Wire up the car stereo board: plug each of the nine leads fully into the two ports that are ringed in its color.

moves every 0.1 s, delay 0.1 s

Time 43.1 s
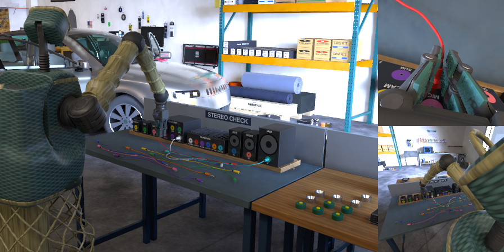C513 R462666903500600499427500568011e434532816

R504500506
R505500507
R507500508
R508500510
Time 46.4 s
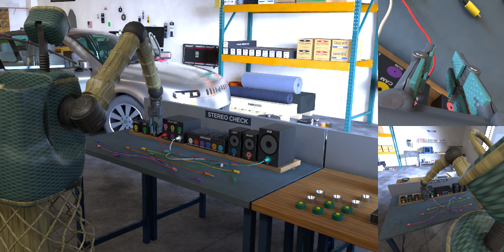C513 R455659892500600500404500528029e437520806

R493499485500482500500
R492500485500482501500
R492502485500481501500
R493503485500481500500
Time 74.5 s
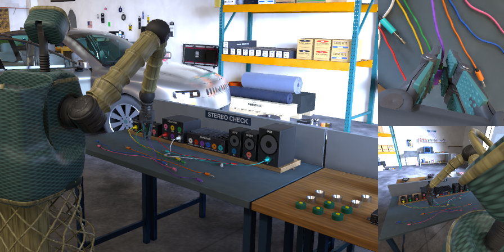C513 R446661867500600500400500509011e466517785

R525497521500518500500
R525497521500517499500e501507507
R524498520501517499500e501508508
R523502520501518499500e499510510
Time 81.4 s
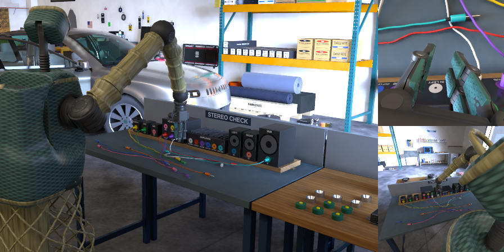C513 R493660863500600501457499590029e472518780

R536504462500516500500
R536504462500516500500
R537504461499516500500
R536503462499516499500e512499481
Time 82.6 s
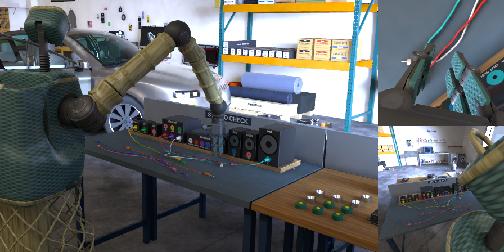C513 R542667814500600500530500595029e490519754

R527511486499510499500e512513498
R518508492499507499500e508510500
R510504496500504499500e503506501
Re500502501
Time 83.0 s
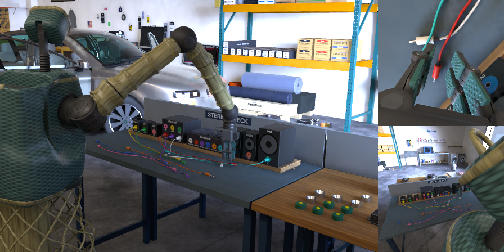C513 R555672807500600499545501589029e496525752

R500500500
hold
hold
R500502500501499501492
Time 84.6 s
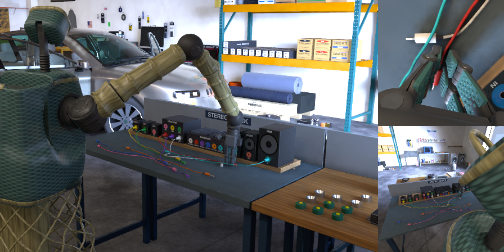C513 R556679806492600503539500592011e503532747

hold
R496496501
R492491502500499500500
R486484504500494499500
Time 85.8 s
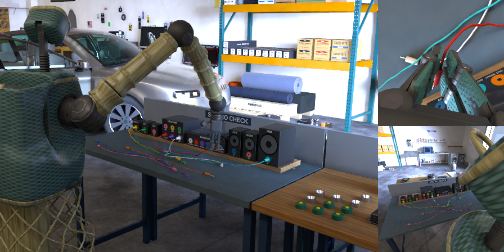C513 R535662817495600500497500600011e492518748

R471499531500482499500e494501516
R473499530501483499500
R474500530501482499500
R473500530501482499500
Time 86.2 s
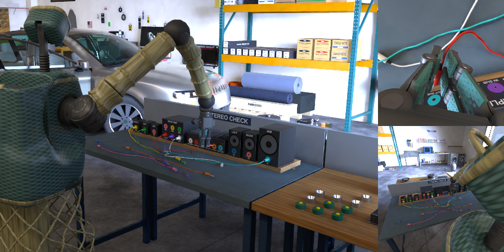C513 R522661830497600499470500595011e488518755

R472500531501482499500
R472501531501482500500e495505516
R474503530501483500500e497508516
R478509527501484499500e498510517
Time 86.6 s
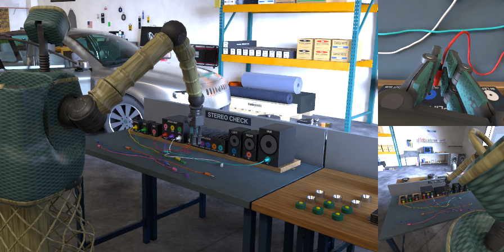C513 R510662844499600499445500584011e485519764

R483514521501486499500e500512516
R490514512501490500500
R497510505501494500500
R501505501501497500500
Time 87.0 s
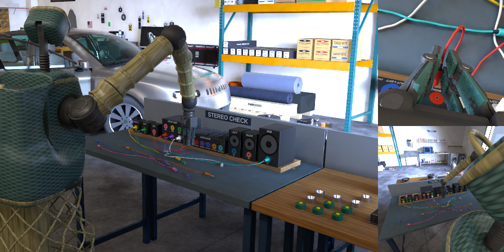C513 R503667853500600499429500570011e485524771

R500501500
R499500500
hold
hold
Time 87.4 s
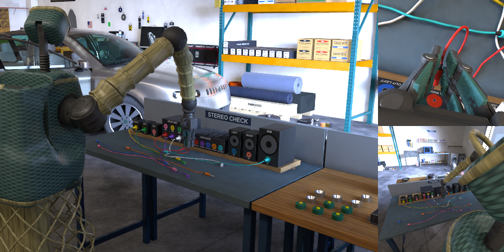C513 R503668853500600500427500569011e485525771

R501499502
R501498505
R500498506
R500498505
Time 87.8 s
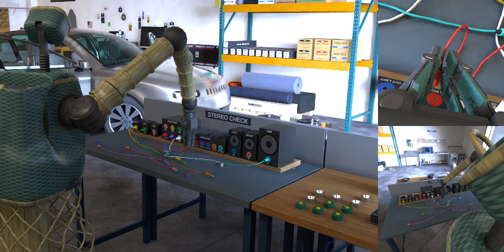C513 R503668854500600500427500569011e485525772

R500498505
R500499505
R501499506
R502499506
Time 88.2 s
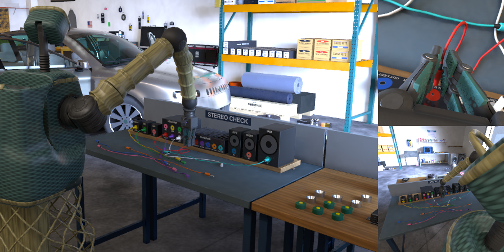C513 R504667857500600500427500569011e485526773

R502499504
R503499503
R503499503
R503500504
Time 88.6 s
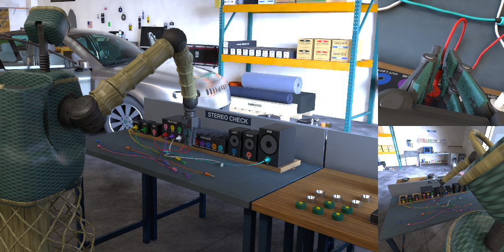C513 R505667859500600500427500569011e485527774

R503500504
R504500504
R504500505
R504500505
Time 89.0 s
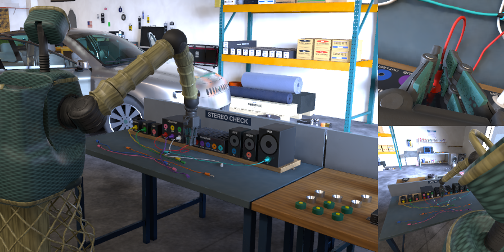C513 R506667860500600500427500569011e486528774

R504500505
R505500505
R504500505
R506500507
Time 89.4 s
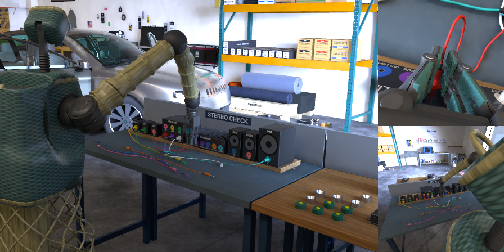C513 R507667861500600500427500569011e486529775

R507500508
R509500510501500499500
R510501511
R501502502500500500500
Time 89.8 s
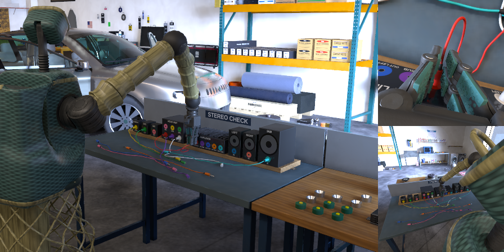C513 R507667861499600499427500568011e486530776

R501501502501500499500
hold
hold
hold
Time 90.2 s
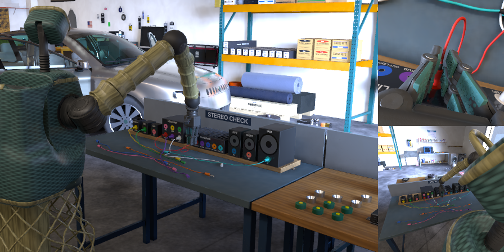C513 R507667861500600499427501568011e486529776

hold
R500500501501500499500
R499500500
R498500500501500500500
hold
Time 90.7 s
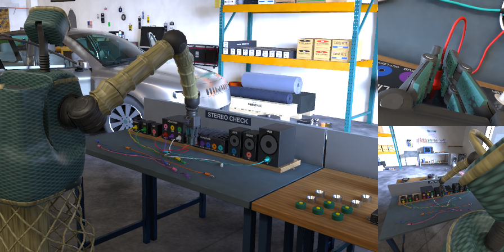C513 R507667861500600499427501569011e485528776

hold
R499499500500500500500
hold
hold
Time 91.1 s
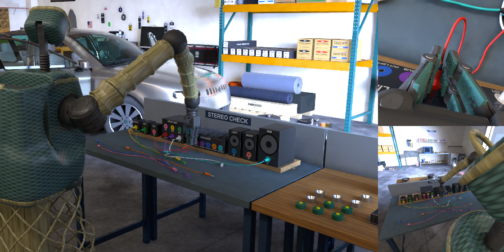C513 R507667861500600500427500569011e485528775

hold
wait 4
R499499500500500500519
hold
hold
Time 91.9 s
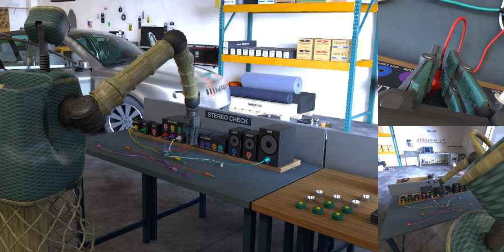C513 R507667861500600500427500569021e485528775

R500500500
hold
R498499498
R496497497
R494493496
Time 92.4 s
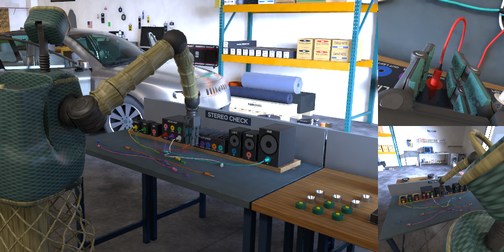C513 R507667861500600500427500569030e485528775

R492491495500498500500
R491491495500493500500
R491491496500487500500
R491492495500483500500
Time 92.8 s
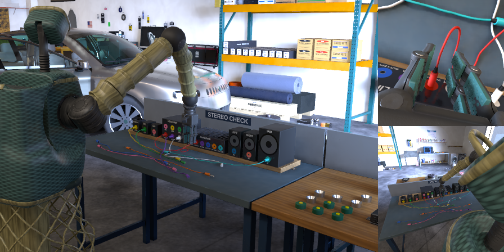C513 R504664859500600500424500565030e484525773

R490492495500482500500
R490492496500482500500
R489493496500482500500e508500488
R488495497500481500500e508501489
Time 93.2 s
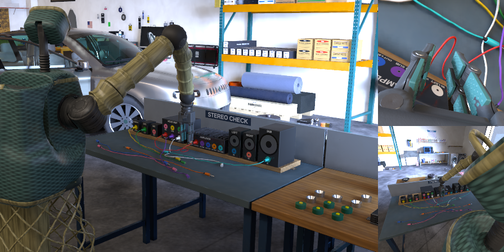C513 R500660857500600500410500543030e485523768

R488496497500481501500
R488497497500482501500
R487497497500482500500
R487499497500481500500
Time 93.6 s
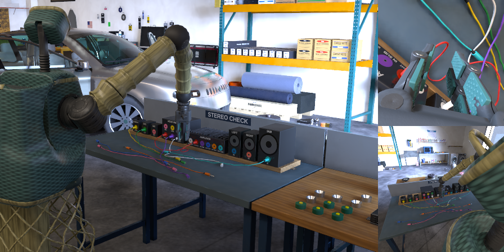C513 R495658856500600500401500516030e488523764

R487500498500481500500
R488502499500482500500
R488504499500482500500e507507498
R488506499500481500500
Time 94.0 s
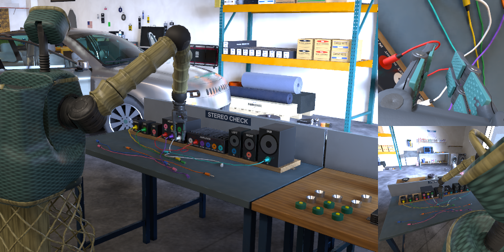C513 R489658855500600500401500487030e490524762

R490508498500481500500
R490510499500482500500
R491510499500482501500
R493510499500481501500
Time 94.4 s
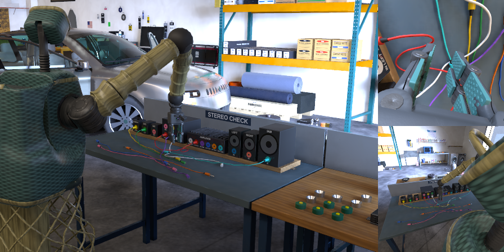C513 R485662854500600500408501460030e492527762

R494511499500481500500e509513500
R495512499500482500500
R495512500500482500500
R495512500500482500500
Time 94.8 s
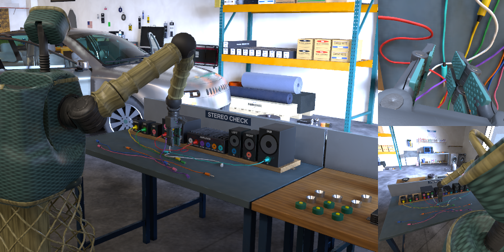C513 R482667854500600500424500435030e496532762

R496510499500484500500
R497508499500488500500
R498505500500492500500
hold
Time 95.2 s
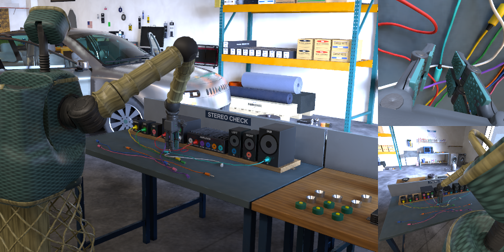C513 R480672853500600500441500419030e498536764

hold
hold
hold
R500503498500500500491
R500507497500501500500
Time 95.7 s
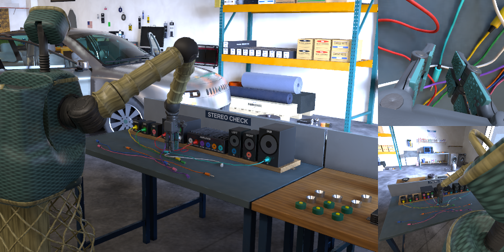C513 R480672853500600500444500417030e498537764

R497512500500502500500e500506506
R494515503500502499500e498507512
R492512505
R492506505
